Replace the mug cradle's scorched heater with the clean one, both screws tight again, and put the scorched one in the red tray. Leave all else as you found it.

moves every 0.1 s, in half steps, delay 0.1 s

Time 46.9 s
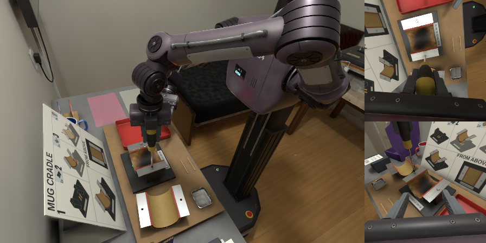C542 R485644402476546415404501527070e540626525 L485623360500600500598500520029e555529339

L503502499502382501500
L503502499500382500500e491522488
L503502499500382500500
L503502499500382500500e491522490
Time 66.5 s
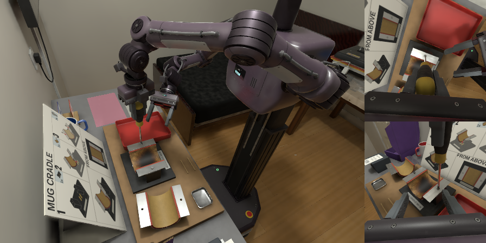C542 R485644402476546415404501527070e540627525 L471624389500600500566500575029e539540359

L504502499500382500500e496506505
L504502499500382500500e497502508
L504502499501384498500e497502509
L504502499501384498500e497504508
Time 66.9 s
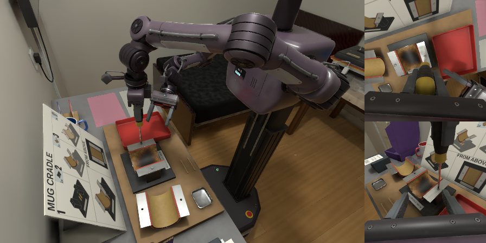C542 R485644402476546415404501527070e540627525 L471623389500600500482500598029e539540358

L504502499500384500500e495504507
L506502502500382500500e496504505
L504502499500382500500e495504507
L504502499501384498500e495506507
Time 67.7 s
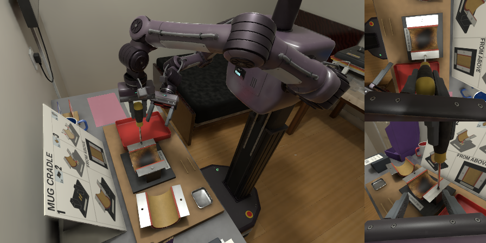C542 R485644402476546415404501527070e540627525 L471623389500600500408500462029e539540358

L504502501500384500500e499504502
L504500499502390501500e497502501
L504494499502432501500
L504488499
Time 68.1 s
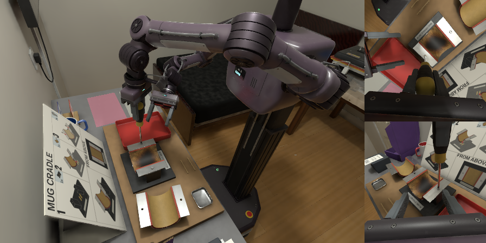C542 R485644402476546415404501527070e540627525 L471623389500600500469500405029e539540359

L504488501
hold
hold
hold
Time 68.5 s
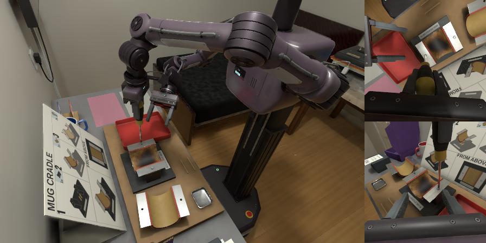C542 R485644402476546415404501527070e540627525 L471622389500600500479500402029e540539358

L503498497500548500500
L503498497500598500500e508478520
L503498499499614502500
L504498499499616502500
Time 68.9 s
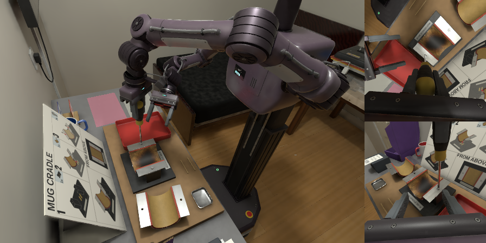C542 R485644402476546415404501527070e540627525 L471622389500600500445501417029e541537360

L504498499500616500500
L503498497500614500500
L503498499499614502500e504492512
L503496499499614502500e499502504
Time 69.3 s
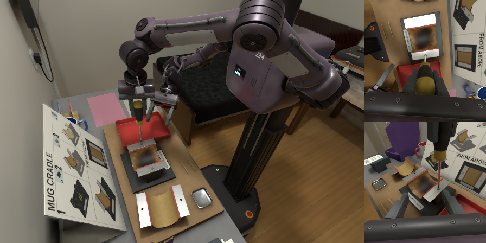C542 R485644402476546415404501527070e540626525 L471622389500600500400500490029e543532364

L503498499500616500500e497504503
L503498497500616500500e496502505
L504498499500616500500e497504503
L504498499500614500500e497504503
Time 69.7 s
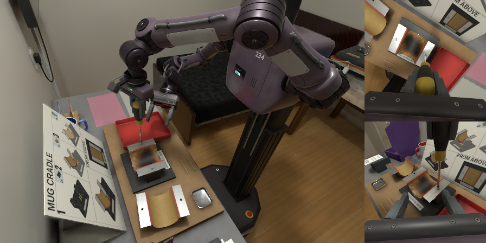C542 R485644402476546415404501527070e540626525 L471622389500600500430500572029e543531364

L503498499500614500500e497504503
L503498499500616500500e499502504
L504498499500616500500e499504504
L504498499500616500500e497506501
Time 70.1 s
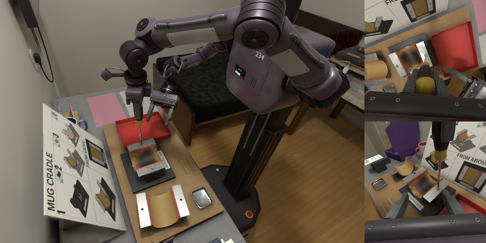C542 R485644402476546415404501527070e540626525 L471622389500600500511500599029e544531364

L503498499502616501500e497504503
L503498497500614500500e497502503
L505498498500616500500e498502506
L504500499500616500500e496504505
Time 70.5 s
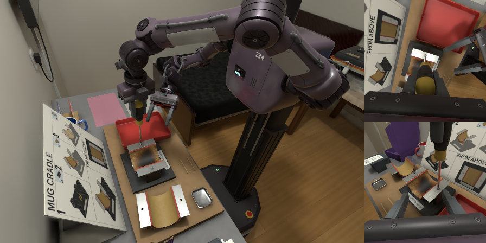C542 R485644402476546415404501527070e540627525 L471622389500600500584500554029e544531364

L504506499500616500500e493510502
L503510499500600500500e493510502
L503508499500516500500e490516498
L503502499500428500500
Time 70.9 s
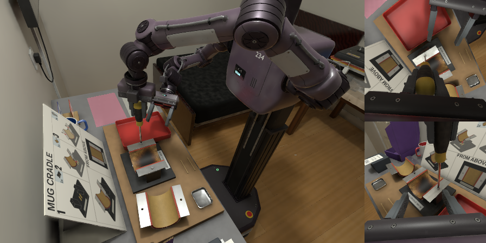C542 R485644402476546415404501527070e540627525 L471623389500600500596500473029e543532364

L503502499500392500500
L503502497500384500500
L505502498500384500500
L505502498500384500500
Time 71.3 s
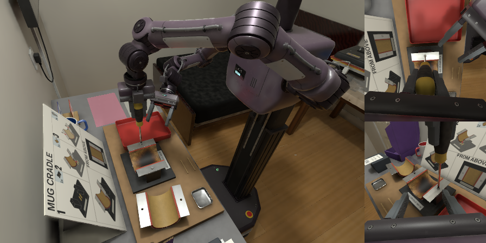C542 R485644402476546415404501527070e540627525 L470623389500600500592500540029e541537361

L505502498500382500500e492516497
L505502498500382500500e497504503
L504502499498384499500e498504506
L504502499498382499500e495506509
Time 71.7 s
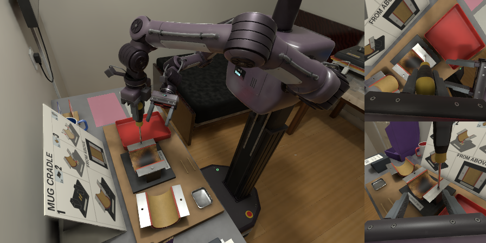C542 R485644402476546415404501527070e540627525 L471623389500600501527499596029e539540358

L504502499498382499500e497504508
L504502499500382500500e497502508
L504502499500382500500e497502508
L504502499500384500500e495504507
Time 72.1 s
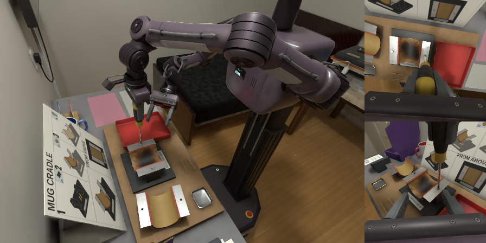C542 R485644402476546415404501527070e540627525 L471623389500600500441500581029e539540358

L504502499500384500500e497502508
L504502499500384500500e497502508
L504502501500384500500e495504507
L504502499500382500500e494508504
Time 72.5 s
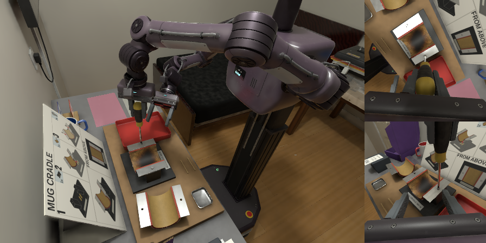C542 R485644402476546415404501527070e540627525 L471623389500600500400500506029e540540359

L504502499500384500500e494508504
L503502499500384500500e496504505
L503502499500382500500e498502506
L504500499500390500500
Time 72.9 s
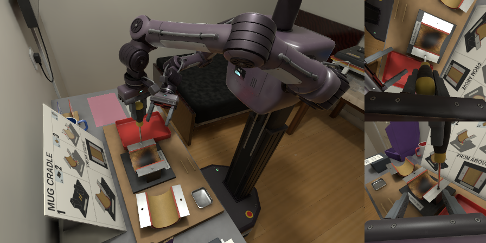C542 R485644402476546415404501527070e540626525 L471623389500600500433500426029e539540359

L504494499500432500500
L503488499500486500500
L504488499500546500500
L506492500500594500500
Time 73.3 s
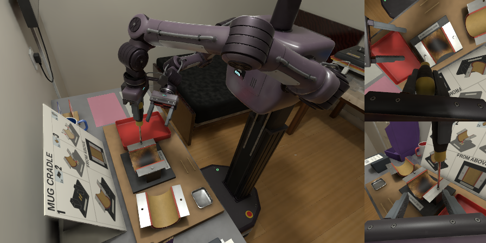C542 R485644402476546415404501527070e540627525 L470622389500600500477500403029e539541358

L504496499502612501500
L503498499501614503500e511474517
L503500499499616502500
L504498499500616500500
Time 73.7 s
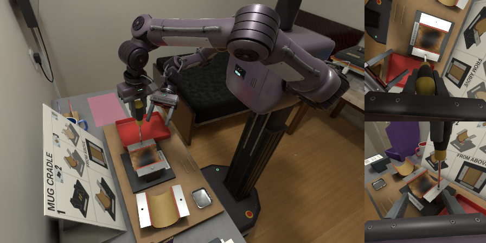C542 R485644402476546415404501527070e540627525 L471622389500600500414500448029e541536361

L504498499500614500500
L503498499499614502500e504490512
L503498499499614502500e499502504
L503498497500616500500e497504503
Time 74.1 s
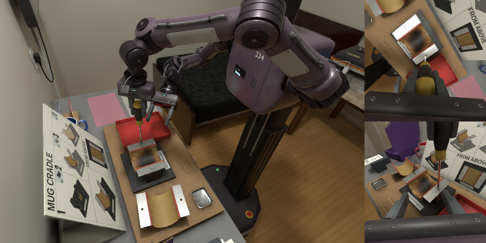C542 R485644402476546415404501527070e540627525 L471622389500600500406500534029e544531364

L503498497500616500500e497504503
L504498499500614500500e497504503
L504498499500614500500e497504503
L504498499500616500500e497502503
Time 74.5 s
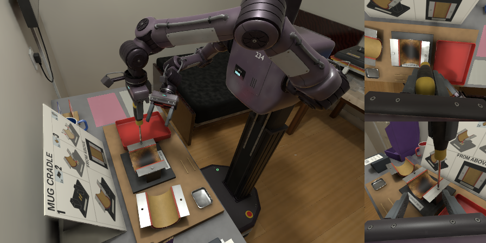C542 R485644402476546415404501527070e540627525 L471622389500600500467500594029e544531364

L503498499500616500500e499502504
L503498499502616501500e497504503
L504498499500616500500e499502504
L504498499500616500500e496502505
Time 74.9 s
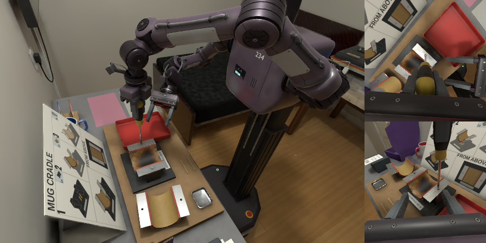C542 R485644402476546415404501527070e540627525 L471622389500600500553500585029e544531364

L504498499500616500500e496504505
L503500499500616500500e496506505
L503506499500616500500e494508504
L504510499500606500500
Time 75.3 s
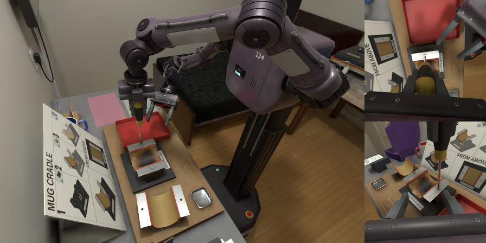C542 R485644402476546415404501527070e540627525 L471622389500600500599500512029e544531364

L505508498500566500500
hold
L503502499500504500500
hold
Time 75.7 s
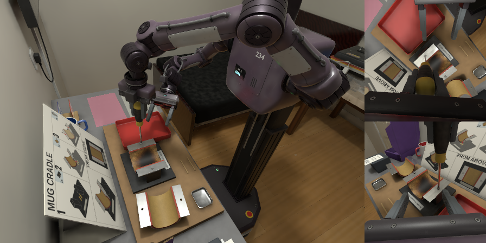C542 R485644402476546415404501527070e540627525 L471623389500600500592500461029e544530365

hold
L504502499500448500500
L504502499500400500500
L503502499500384500500
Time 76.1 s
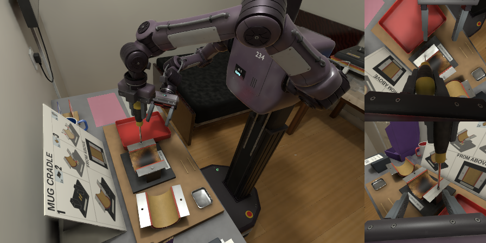C542 R485644402476546415404501527070e540627525 L471623389500600500597500475029e544531364

L503502499500382500500
L503502497500382500500
L505502498502382501500
L505502498500380500500
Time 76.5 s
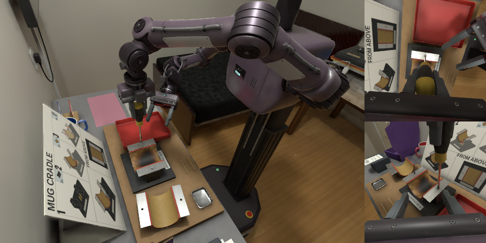C542 R485644402476546415404501527070e540627525 L470623389500600500581500559029e541537361

L505502498500382500500e492514499
L505502498500382500500e499502504
L504502499500382500500e498504506
L504502499500382500500e495506507
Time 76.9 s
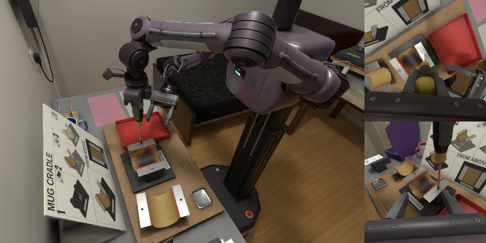C542 R485644402476546415404501527070e540627525 L471623389500600500505500600029e540539358

L504502499500382500500e495504507
L504502499500382500500e495504507
L504502499500382500500e496504505
L504502499500382500500e496506505
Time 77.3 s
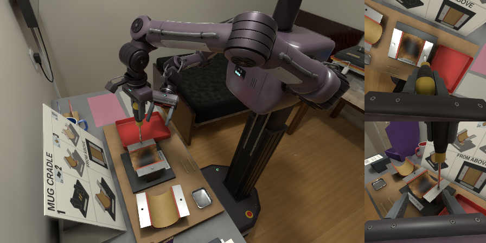C542 R485644402476546415404501527070e540627525 L471623389500600500425500567029e540540359

L503502499500382500500e496506505
L503502499500382500500e496506505
L504502499500382500500e496504505
L504502499500382500500e497504503
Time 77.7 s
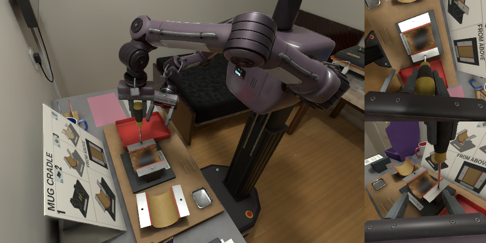C542 R485644402476546415404501527070e540627525 L471623389500600500401500484029e539540359

L504502499500382500500e499502504
L503502499500382500500e498502506
L503500499500390500500
L504494499500432500500
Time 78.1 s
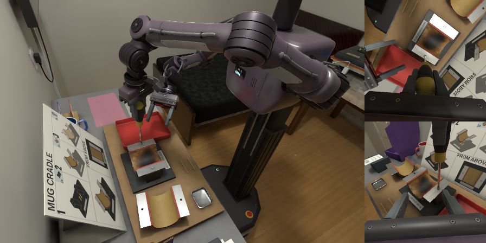C542 R485644402476546415404501527070e540626525 L471623389500600500451500413029e539540359

L504488499500484500500
L503488499502544501500
L504492499502592501500
L505496498499612502500
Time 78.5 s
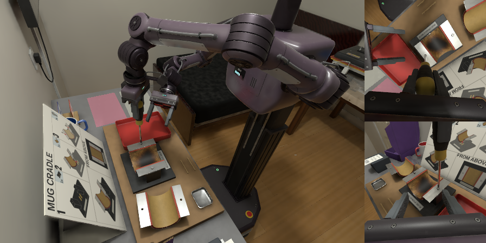C542 R485644402476546415404501527070e540626525 L470622389500600500463500407029e539540359

L504498499499616502500e511474521
L503498499500616500500
L503498499500614500500
L504498499500614500500
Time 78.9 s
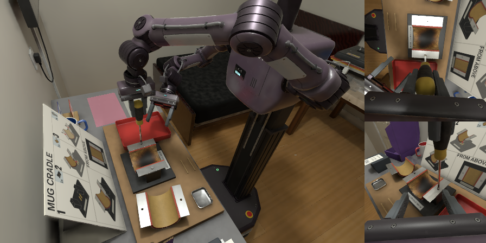C542 R485644402476546415404501527070e540627525 L470621389500600500405500469029e542534362

L504498499499614502500e503492510
L504498499501614503500e499500502
L503500497500616500500e497504503
L503498497500616500500e496504505
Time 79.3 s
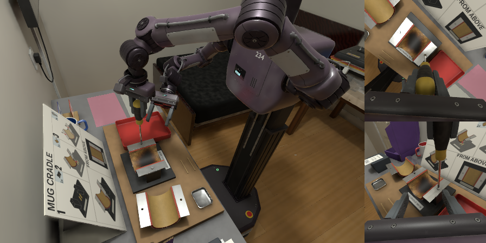C542 R485644402476546415404501527070e540627525 L471621389500600500416500554029e544531364

L504498499500614500500e497504503
L504498499500614500500e497504503
L503498499500616500500e497504503
L503498499500616500500e499502504
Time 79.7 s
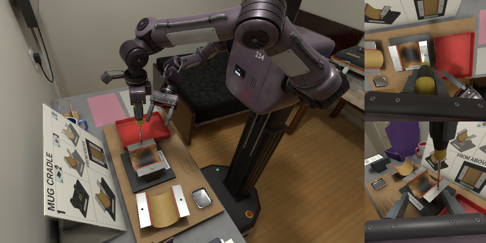C542 R485644402476546415404501527070e540627525 L471621389500600500489500599029e544531364

L503498499500616500500e499502504
L504498499500616500500e499502504
L504498499500616500500e499502504
L504498499500614500500e499504504
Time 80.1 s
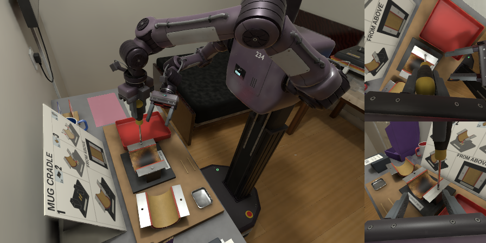C542 R485644402476546415404501527070e540626525 L471622389500600500571500571029e544531364

L503498499500616500500e497506503
L503506499500616500500e494510500
L503512497500598500500
L505508498501516498500
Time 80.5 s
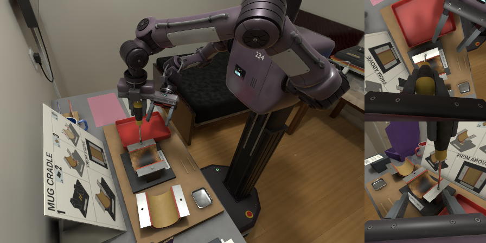C542 R485644402476546415404501527070e540627525 L471622389500600500599500489029e544531364

L504502499500430500500
L504502499500392500500
L503502497500382500500
L503502497500382500500
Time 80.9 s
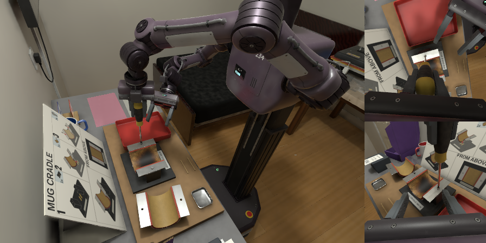C542 R485644402476546415404501527070e540627525 L471623389500600500598500519029e542534362

L505502498500384500500
L505502498500384500500e488524491
L505502498500382500500e492514499
L504502499500382500500e496508505
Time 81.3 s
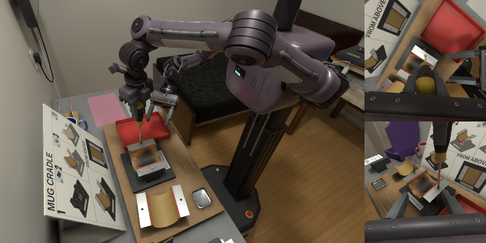C542 R485644402476546415404501527070e540627525 L471623389500600500547500588029e540539359

L504502499500384500500e497504508
L504502499500384500500e497502508
L504502499500382500500e495504507
L503502499500384500500e495504507
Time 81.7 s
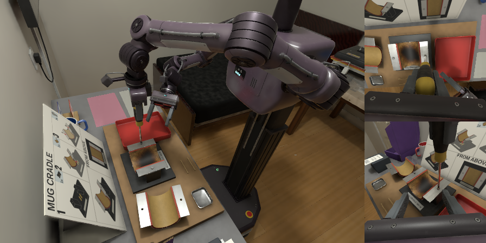C542 R485644402476546415404501527070e540627525 L471623389500600500461500592029e540540358

L503502499500384500500e495504507
L504502499500384500500e495504507
L504502499500382500500e497502508
L504502499500382500500e497502508
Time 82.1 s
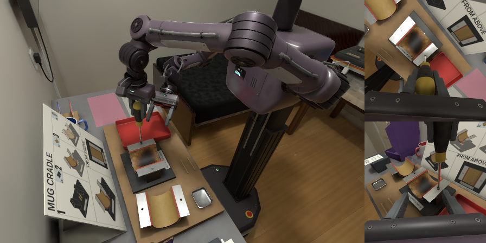C542 R485644402476546415404501527070e540627525 L471623389500600500404500527029e539540358

L504502499500384500500e496504505
L503502499500384500500e495504507
L503502499500384500500e495506507
L504502499500382500500e495508502
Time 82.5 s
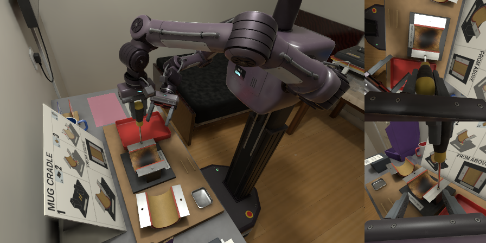C542 R485644402476546415404501527070e540627525 L471623389500600500418500442029e540539359

L504500499500390500500e498500506
L503494499500432500500
L504488499
L504488499
